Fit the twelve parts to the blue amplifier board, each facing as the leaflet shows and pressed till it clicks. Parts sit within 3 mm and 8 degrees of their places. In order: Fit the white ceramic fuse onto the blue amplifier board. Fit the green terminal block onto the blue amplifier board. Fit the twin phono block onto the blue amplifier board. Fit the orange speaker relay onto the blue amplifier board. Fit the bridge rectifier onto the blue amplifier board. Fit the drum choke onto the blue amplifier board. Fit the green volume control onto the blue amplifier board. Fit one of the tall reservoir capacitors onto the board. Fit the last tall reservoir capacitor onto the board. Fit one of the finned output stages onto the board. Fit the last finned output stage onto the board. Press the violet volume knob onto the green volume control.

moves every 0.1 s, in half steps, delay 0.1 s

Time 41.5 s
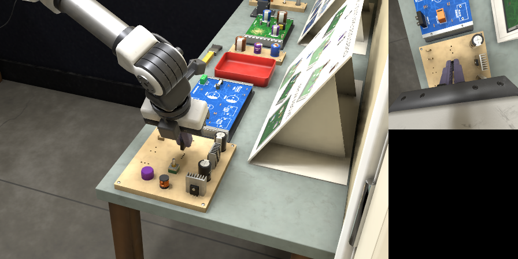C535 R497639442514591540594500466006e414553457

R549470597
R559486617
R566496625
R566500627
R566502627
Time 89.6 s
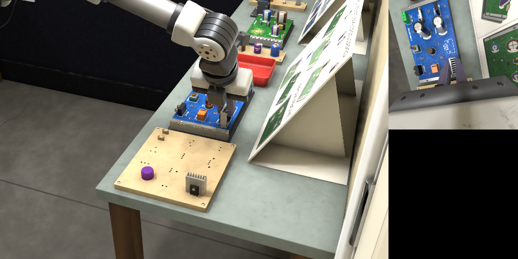C535 R518637465514590540594500466012e426555456

R500500500
R500498500
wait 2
R500500500
R500502500500500500510
R500502500500500500508
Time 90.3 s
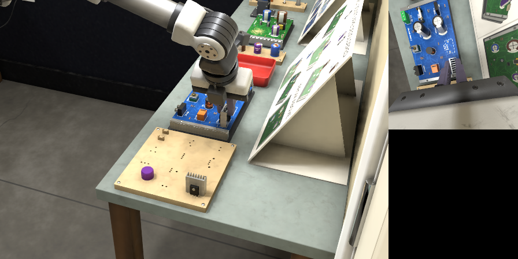C535 R518637465514591540594500466012e426555456

hold
hold
R500500500
hold
hold
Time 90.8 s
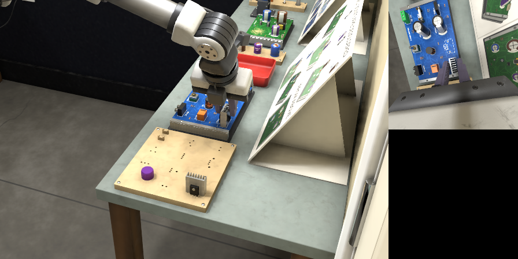C535 R518637465514591540594500466020e426555456

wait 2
R500486500
R498472496500502500500
R494464480496516502500
R490470460490536504504
R483480434486558508500
R475492414484574512500
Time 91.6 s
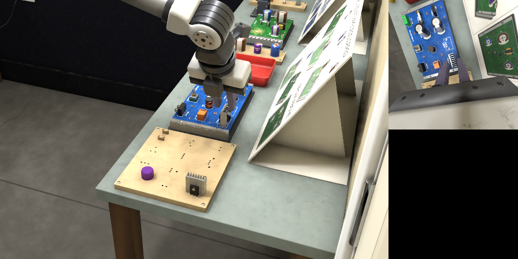C535 R517631461517592535590500455020e422551456

R471500400482584516500
R471502396482588520500
R471502396486590522500
R471500396490590524500
R471504398494586524500
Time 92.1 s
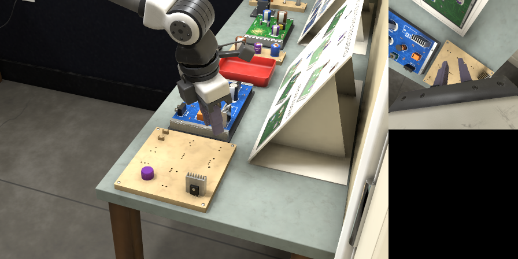C535 R510630437518598508538501407024e415551456

R473508406496580522500
R477516422498568520500
R481522438500552516500
R488526460502534510500
R492526478502518506500
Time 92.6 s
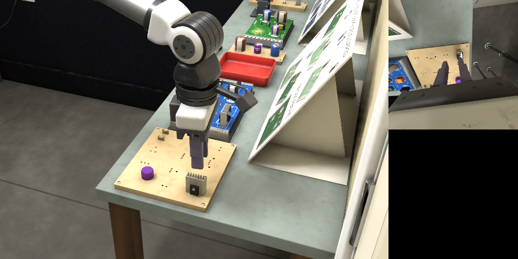C535 R503633415502600499474500403024e424552456

R496516492
R500506498500502500500
hold
hold
R500510502
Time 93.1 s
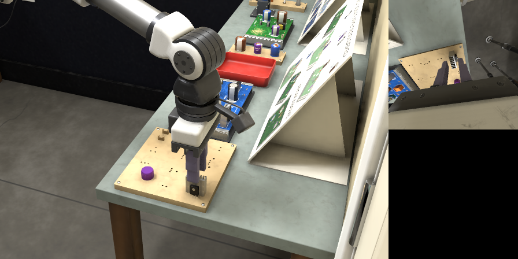C535 R502637412500600500466500406024e427554455

R498522502
R498524500
R500518500
R500510500
R500504500
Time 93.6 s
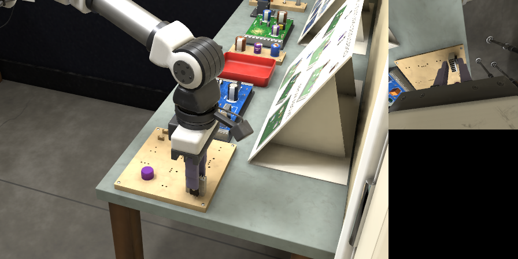C535 R502641413500600500466500406024e427556456

hold
R500500500500500500476
hold
hold
hold
R500502500
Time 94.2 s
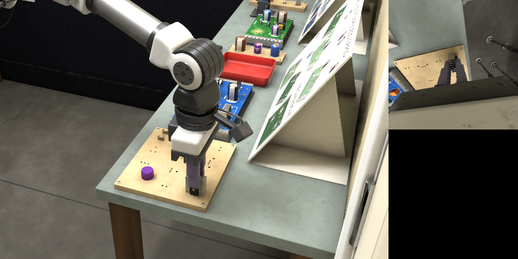C535 R502641413500600500466500406012e427556456

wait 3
R500490500
R500476502
R504456508500506500500
R508444522500516500500
R515442548500534500500
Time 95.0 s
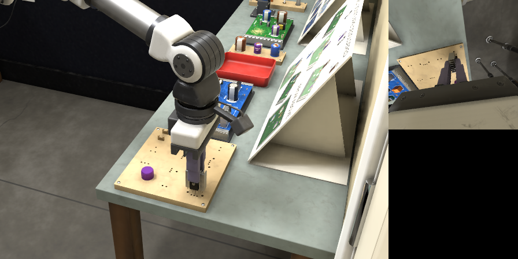C535 R502637413500600500465500406012e426554456

R521450574500552500500
R527464594500564500500
R531476602500572500500
R533486606500576500500
R533494606500578500500
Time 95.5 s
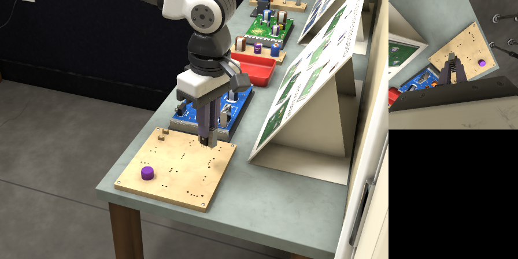C535 R508625432500600499427499432012e422553456

R531500606500576500500
R531502606502576500500
R533502606502576498500
R533502604502576498500
R529506596502570498500
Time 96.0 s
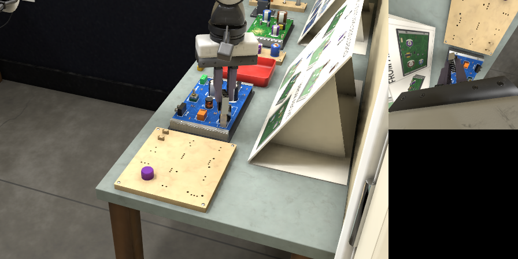C535 R517624459499600499400499492012e427559456

R525514582502562500500
R517534550502538500500
R508552520
R502550502
R500534498
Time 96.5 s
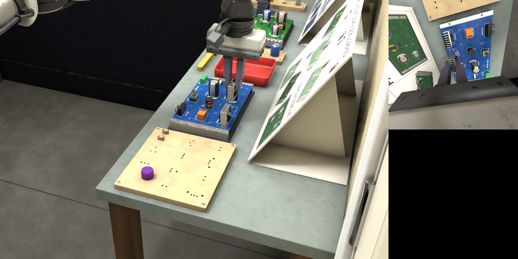C535 R522631476500600499406500533012e434566455

R500516498
hold
hold
hold
R502502500
R502504502
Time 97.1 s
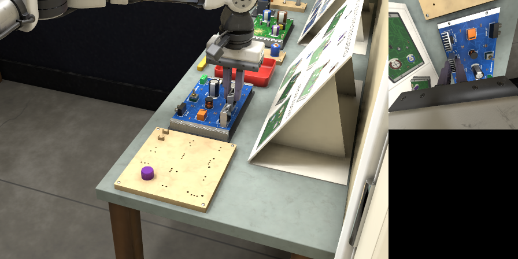C535 R522635475500600500406500533012e434568456

R502504502
R500506500
R500510500
R500514500
R500510500
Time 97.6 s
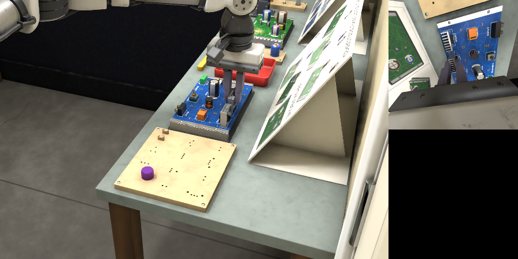C535 R522637476500600500406500533012e435569456

hold
hold
R500510500500502500500
R500514500
R500520500
R500522500
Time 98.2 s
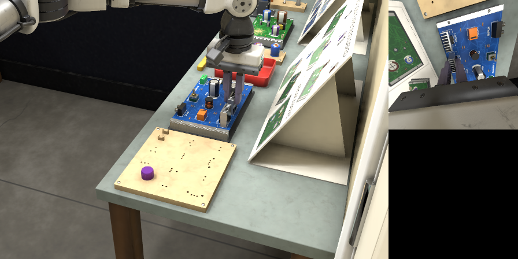C535 R522637476500600500406500534012e435569456

R500512500
R500500500
R500498500
hold
hold
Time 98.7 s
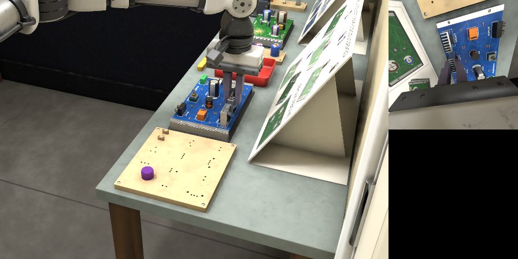C535 R522638476500600500406500534012e435569456

R500500500
R500500500500500500510
R500502500500500500508
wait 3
R500500500
hold
hold
R500484500
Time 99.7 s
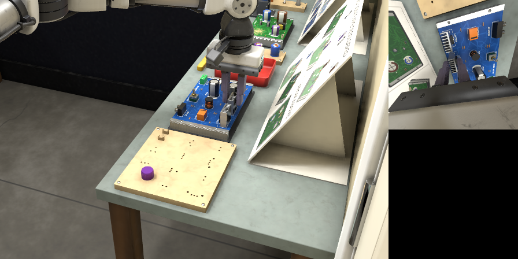C535 R522638476500600500406500534020e435570456

R498470498500498500500
R490460488498488500500
R480464472494474502515
R459476448488450502500
R443490427482428502500
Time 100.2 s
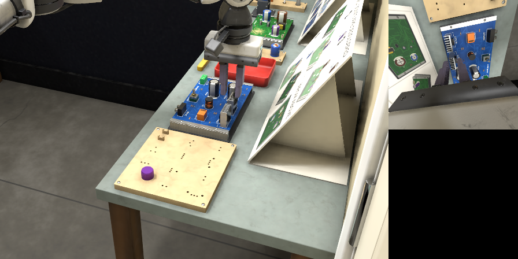C535 R520631473500600499403500526020e432566456

R431498415478414498500
R431500409478410496500
R429500407478408492500
R429500409480408490500
R429502409482408488500
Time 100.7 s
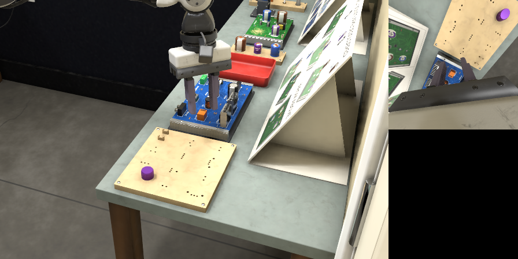C535 R504630452509598485410501455035e409565459

R431506411484410484500
R435514415488414482500
R439524421490422484500
R449532435492436486500e426512475
R461538450494450488500
